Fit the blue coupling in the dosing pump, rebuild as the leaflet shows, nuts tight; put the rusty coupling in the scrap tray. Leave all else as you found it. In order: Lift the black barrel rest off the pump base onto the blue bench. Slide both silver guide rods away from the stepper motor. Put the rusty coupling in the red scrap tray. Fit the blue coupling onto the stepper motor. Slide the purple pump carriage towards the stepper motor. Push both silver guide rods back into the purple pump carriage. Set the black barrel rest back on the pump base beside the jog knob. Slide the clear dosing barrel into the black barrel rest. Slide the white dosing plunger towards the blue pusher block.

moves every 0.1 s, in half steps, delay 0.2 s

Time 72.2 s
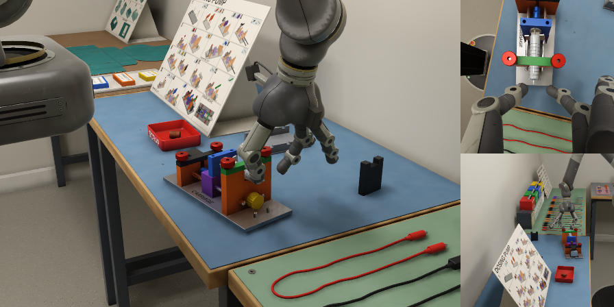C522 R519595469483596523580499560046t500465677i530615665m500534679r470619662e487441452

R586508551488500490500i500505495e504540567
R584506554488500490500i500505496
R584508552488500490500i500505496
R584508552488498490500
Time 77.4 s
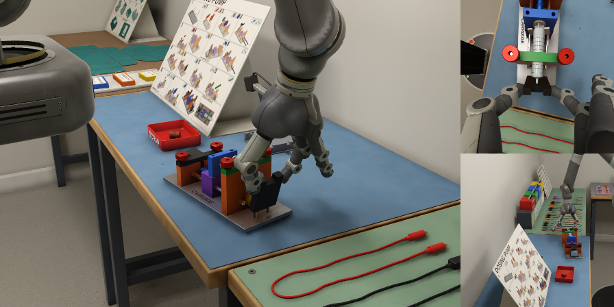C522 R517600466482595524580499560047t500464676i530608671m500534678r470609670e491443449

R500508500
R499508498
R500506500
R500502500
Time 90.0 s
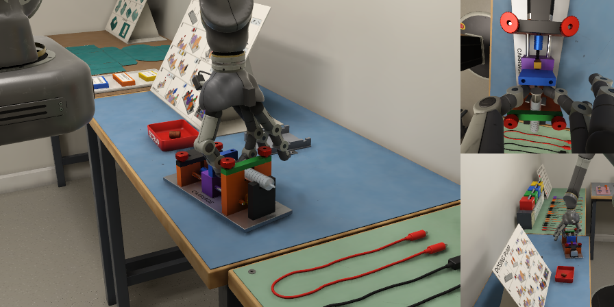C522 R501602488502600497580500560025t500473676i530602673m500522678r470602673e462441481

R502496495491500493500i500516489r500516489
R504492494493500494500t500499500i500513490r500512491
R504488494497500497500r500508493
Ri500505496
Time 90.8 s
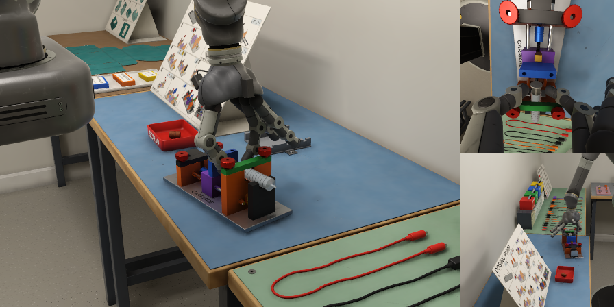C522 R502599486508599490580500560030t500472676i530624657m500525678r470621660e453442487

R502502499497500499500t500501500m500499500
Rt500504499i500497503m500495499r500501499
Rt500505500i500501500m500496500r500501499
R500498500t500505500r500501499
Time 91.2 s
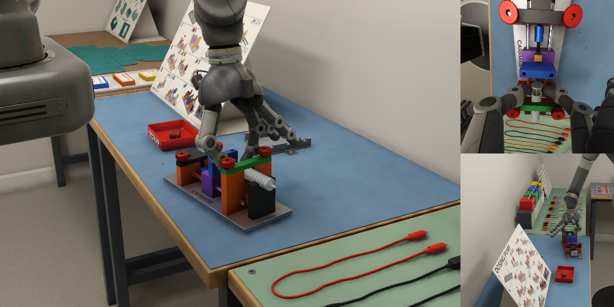C522 R502599486508599489580500560024t500475676i530625657m500522678r470623658e453443488

Ri500501499m500497501
R500502500t500499500m500501500
R500506500t500502499i500499501m500496498r500497502
R500508500i500497503r500493505
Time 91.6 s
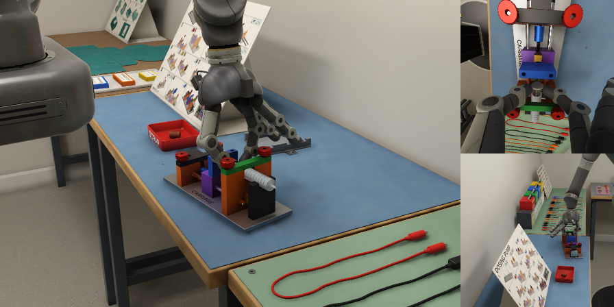C522 R502599486508599488580500560018t500478676i530624658m500520678r470624657e452443488

Rt500503499i500496504m500496499r500493506
R498502501503498501500i500495504r500495504
R497502503506498504500r500495504
R496502506509500507500r500494505
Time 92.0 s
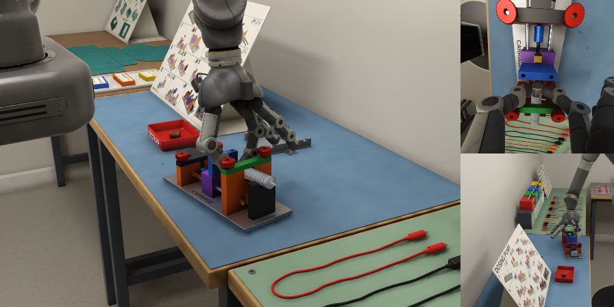C522 R502600486508599488580500560016t500479675i530621660m500518677r470619661e453443488

R496500506512500508500i500501499r500495504
R496500506512500508500
R496500506512500510500r500499500
R495500508512500510500t500503499m500497499r500499500
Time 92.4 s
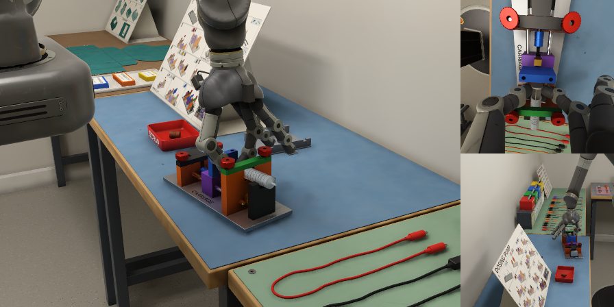C522 R501601488503600496579500561016t500479675i530613666m500518677r470612667e461441481

R496500506512500508500i500502498m500496499r500497501
R497500503508500505500i500502499r500496503e526498477
R499500503505500502500i500501499r500495503
Rt500502500i500503498m500498500r500498502
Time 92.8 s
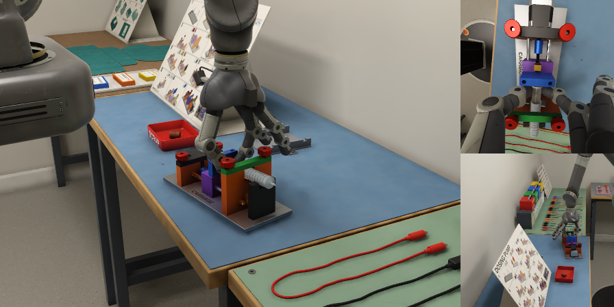C522 R500601489497600504580500561015t500479675i530612668m500518677r470609668e468440474

Ri500502498r500501500
Ri500501499r500503498
Rt500501499m500498499r500501499
R501500497t500500499m500499500r500499501
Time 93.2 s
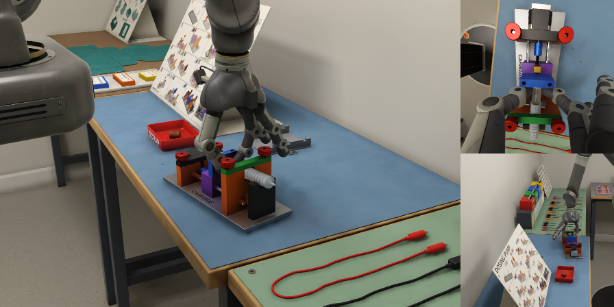C522 R500601490496600505579500561015t500479675i530614666m500518678r470608670e469439474

Rt500499500i500500501m500501500r500498501
Rt500497500m500503500
R501500497497500499500t500496500m500504500
R503500497492500495500t500497500
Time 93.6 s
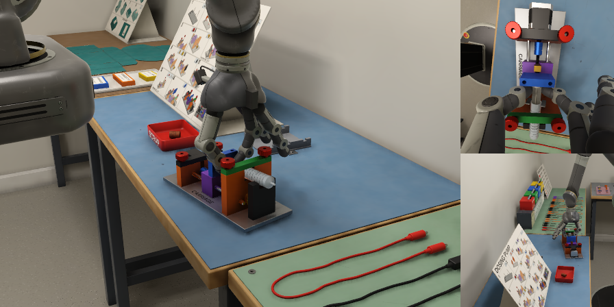C522 R500601489496600505579500561017t500478675i530615665m500519678r470607670e469439473

R504500494486500490500i500505496m500503500r500509494
R504500494480500486500t500499500r500513491
R505502492476500481500r500513491e422522570
R507502491475500479500i500505496r500510492e417530570
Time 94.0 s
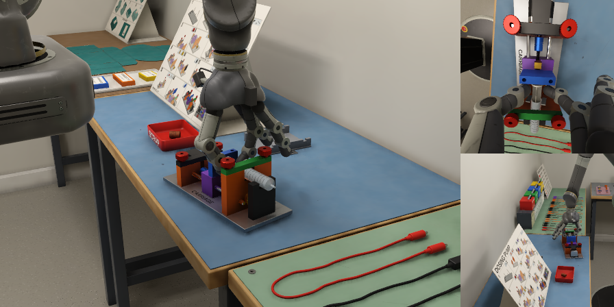C522 R501601488501600498580500561023t500476675i530614666m500522678r470611668e464440479

R507500489476500481500t500499500i500505496r500506495e415536569
R507500491479500484500i500505496e423538561
R506500493482500487500i500505495r500502498e437536547
R508500493488500490500i500504496
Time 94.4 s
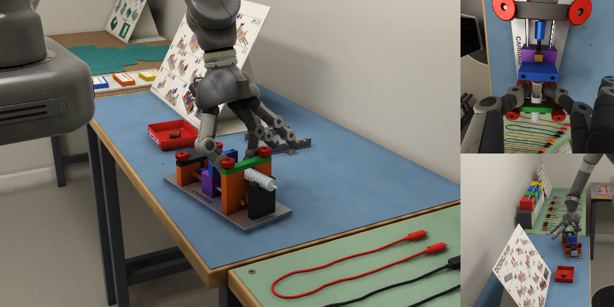C522 R502601485514597481580500560025t500475675i530619662m500523678r470623658e448446493

R505500492491500493500i500504496
Ri500503497
hold
Rt500500501
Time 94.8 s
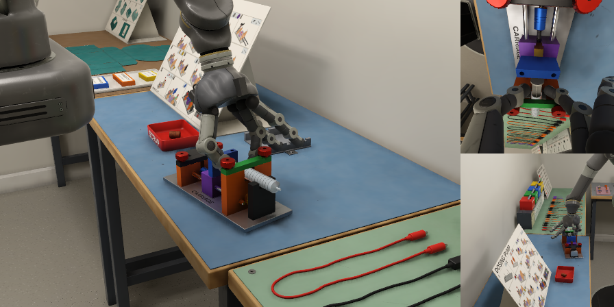C522 R504601484520594473580500560025t500475675i530620661m500523678r470624657e437452501

Ri500503497
R498496501t500491501i500506495m500508500
R496482506505500502500t500481500m500516500
R493466509511500507500t500475499i500507493m500521500
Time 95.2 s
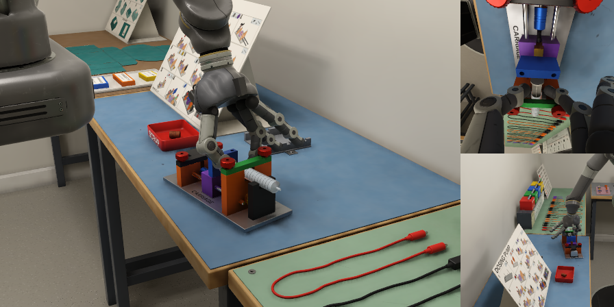C522 R504601484521594472580500560028t500473676i530618663m500524678r470624657e437452500

R494456507516500513500t500483499i500503497
R495452504519500516500t500492500i500502498m500509500
R499454503522500518500
R500460500524500519500i500505496
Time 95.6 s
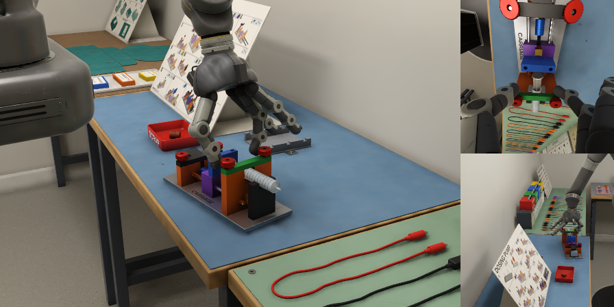C522 R502592486513598483580500560069t500452676i530621660m500544678r470624657e443440488

R500462500525500521500
R502462499527500520500i500502498
R500462500527502520500
R500466500524502519500
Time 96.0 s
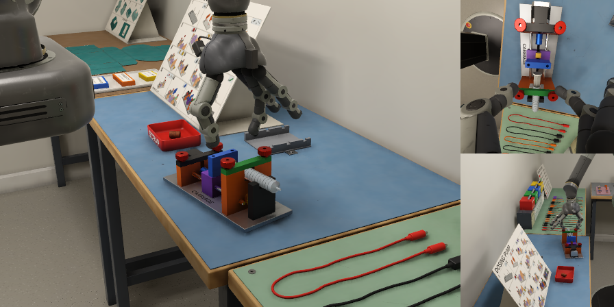C522 R502583487499600502579500561070t500452676i530625657m500545678r470624657e454430468

R501474502518500514500
R501484502512500510500
R500492500
hold
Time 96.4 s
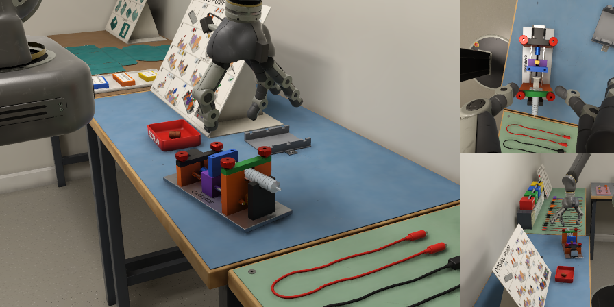C522 R501577487489598516580500561070t500452676i530625657m500545678r470624657e458427458

hold
R500510500497500497500t500503500m500498500
R500518500493500494500t500511500m500489500
R500520500491500493500t500512500m500488500
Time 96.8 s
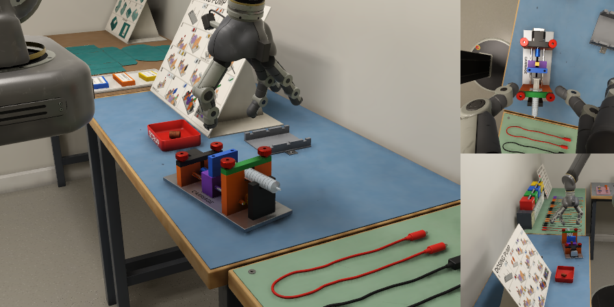C522 R502578487489598515580500561070t500452676i530625657m500545678r470624657e459427458

R500518500489500493500t500512500m500488500
R500520500489500493500t500513500m500489500
R500520500491500493500t500504499i500498501m500496499r500499501
R500520500491500493500t500503500i500499500m500498500r500501500
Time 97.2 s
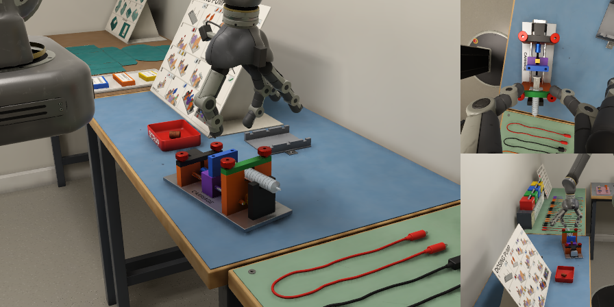C522 R502582487494599508580500560043t500465676i530625657m500531678r470624657e458429464

R499520498491500493500t500502500m500498500
R500518500490500491500t500505499i500498502m500493499r500496503
R500518500490500491500t500501500i500501500m500499500r500499500
R498520501491500493500t500504499i500499501m500495499r500498502
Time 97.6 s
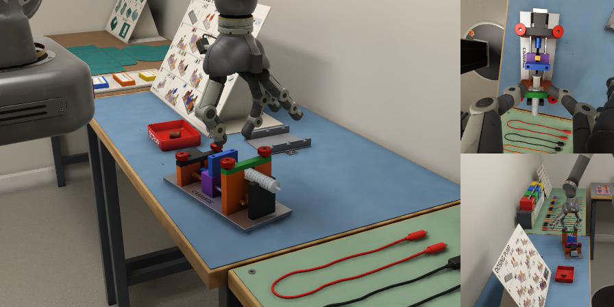C522 R502586486499600501580500560034t500470676i530623657m500527678r470624658e456431471

R500520500491500493500t500499500i500502499m500501501r500503498
R500520500491500493500t500503499i500499501m500496499r500500501
R500520500491500493500t500500501i500502499m500501501r500501499
R500526500492500495500t500501500
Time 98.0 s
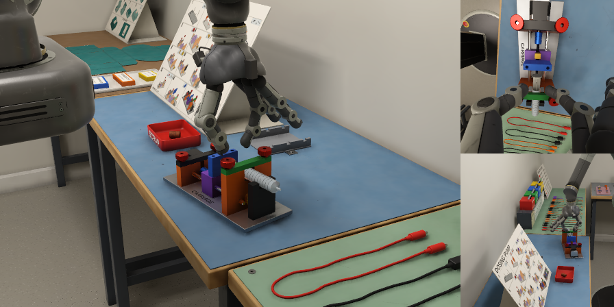C522 R502590486504600495580500560031t500471675i530624657m500525678r470624657e454434476

R500532500494500496500m500502501
R502532499497500497500
R500528500
R498516501i500502498
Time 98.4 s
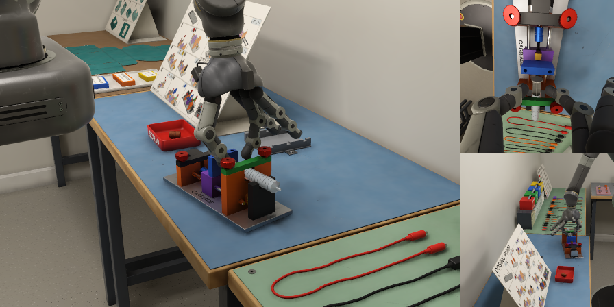C522 R502597486508599489580500560030t500472676i530623658m500525678r470625657e452439484

R500504500
R499500498
hold
Rt500503500i500502498m500496500
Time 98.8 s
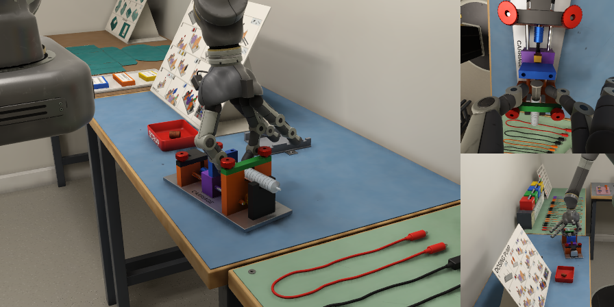C522 R502600486508599489580500560030t500472676i530623659m500525678r470625657e454442486

Rt500511500m500490500
R499500498t500502500i500501499m500495499r500499501
Rt500501500i500502498m500497500r500500499
Rt500504500m500496500r500500499
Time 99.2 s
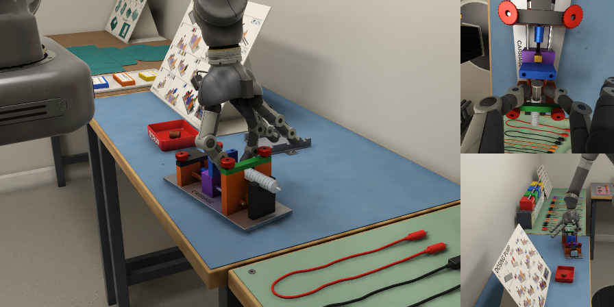C522 R502600486508599489580500560020t500477676i530622659m500520678r470625657e454442486

Rt500504500i500503497r500501499
Rt500504500
Rt500501500m500497499
Rt500504498i500501499m500491496r500496504
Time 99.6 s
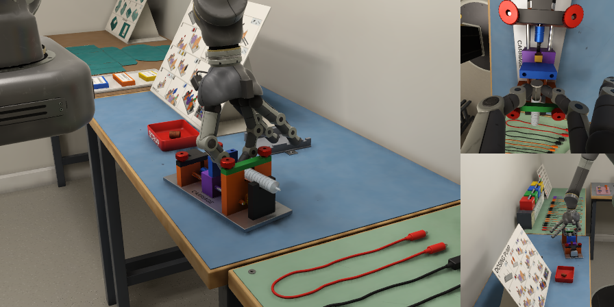C522 R502600486508599489580500560014t500479676i530621660m500517679r470625656e454442486

R500506500t500508497i500497502m500485494r500493506
R501510502t500510496i500494505m500484493r500493506
R500508500i500493505m500485494r500492506
Ri500495504r500492506
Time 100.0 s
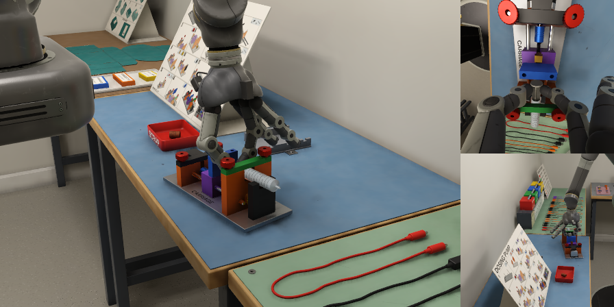C522 R502600486508599489580500560012t500480675i530617664m500515677r470621660e455442486

R498504501503500501500i500496503r500492506
R497504503506500504500i500494504r500492505
R497504503508500505500i500497502r500492505
R496504506508500505500r500492505
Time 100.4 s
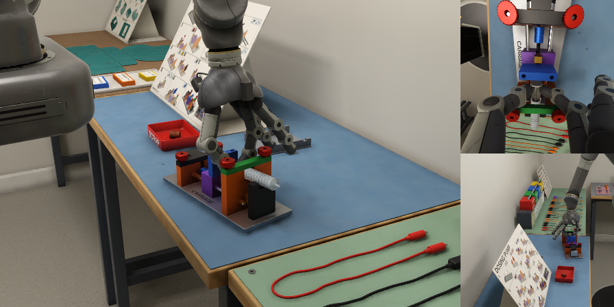C522 R502601486507599491580500560011t500480675i530610669m500515677r470610668e457442485

R494504507509500507500i500499501r500492505
R494504507507500508500r500492504
R496504506507500506500
R494504507508500505500i500501499r500496502
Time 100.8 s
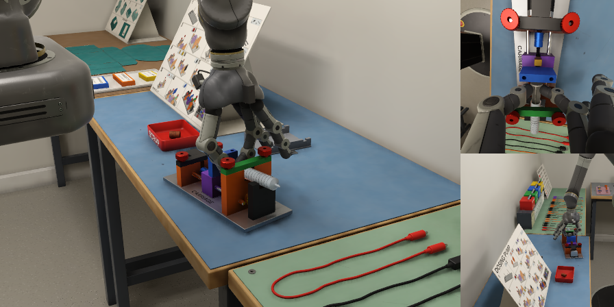C522 R501601487503600496580500560011t500480675i530607671m500515677r470601674e462440480

R496504506509500507500i500501499r500496501
R497504503509500507500
R497504503508500505500i500497502m500486495r500498501
R496504506508500505500
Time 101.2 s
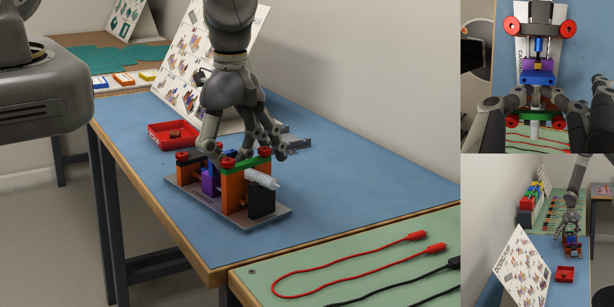C522 R500601488498600502580500560011t500480675i530607670m500515677r470594676e468439474

hold
hold
Ri500501499
hold
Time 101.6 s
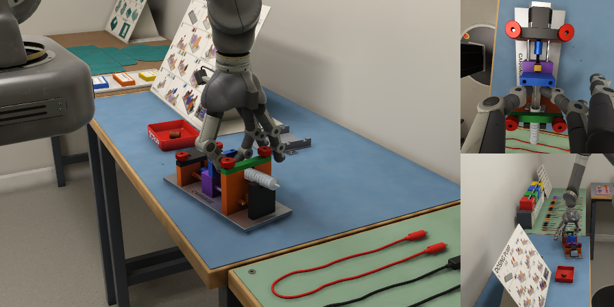C522 R500601489496600506580500560011t500480675i530604673m500515677r470595676e471439471

Rt500507497i500501499m500489496
R500502500t500502499i500500501m500496499
R500500500t500499500m500501500
R502500499t500498500m500502500
Rt500497500m500503500
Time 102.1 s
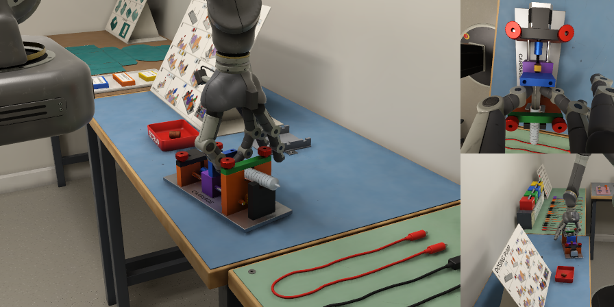C522 R500601489496600506580500560013t500479675i530605672m500516678r470595676e471439471

R501502497494500496500t500496500m500504500
R502500495486500490500t500496500
R502500495480500486500t500498500i500505497m500504500r500507497
R506500493477500483500i500512492m500503500r500517491
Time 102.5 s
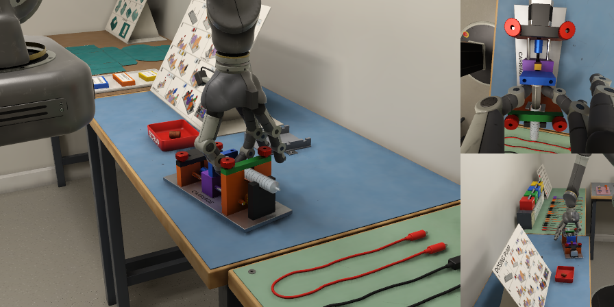C522 R500601488499600501580500560021t500476675i530604672m500520678r470595676e467440475

R507500491476500481500i500515489m500503500r500520488e421524573
R508500493475500479500i500512490r500520486e420528566
R506500493478500482500i500509492r500513490e425532562
R506500493482500486500i500509492r500509492e434532553
